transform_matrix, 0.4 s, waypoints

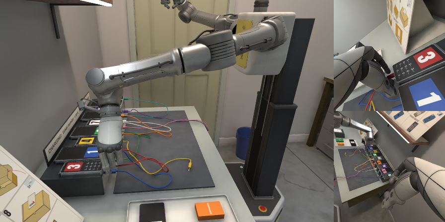R 478 -168 519, -13 12 -98, 72 69 -1, 12, tips 16 31 122, 18 71 124, 7 47 80, -11 44 71. L 678 617 79, 0 0 -100, 19 -98 0, 7, tips 17 -34 123, 18 -68 124, 7 -46 79, -10 -44 71. Base. Camera 516 1117 487, -1 -91 -41, -100 1 0
right matrix: -0.682 0.720 -0.126 0.478 0.710 0.694 0.123 -0.168 0.176 -0.006 -0.984 0.519; gripper: 0.012; thumb: 0.016 0.031 0.122; index: 0.018 0.071 0.124; middle: 0.007 0.047 0.080; ring: -0.011 0.044 0.071
left matrix: 0.981 0.192 -0.003 0.678 0.192 -0.981 0.002 0.617 -0.003 -0.003 -1.000 0.079; gripper: 0.007; thumb: 0.017 -0.034 0.123; index: 0.018 -0.068 0.124; middle: 0.007 -0.046 0.079; ring: -0.010 -0.044 0.071
base: 0.000 0.000 0.000

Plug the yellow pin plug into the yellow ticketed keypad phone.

right matrix: -0.682 0.720 -0.126 0.478 0.710 0.694 0.123 -0.168 0.176 -0.005 -0.984 0.519; thumb: 0.017 0.030 0.122
left matrix: 0.972 0.234 -0.005 0.650 0.234 -0.972 0.002 0.612 -0.004 -0.003 -1.000 0.110; index: 0.018 -0.067 0.124; middle: 0.007 -0.047 0.080; ring: -0.011 -0.044 0.071
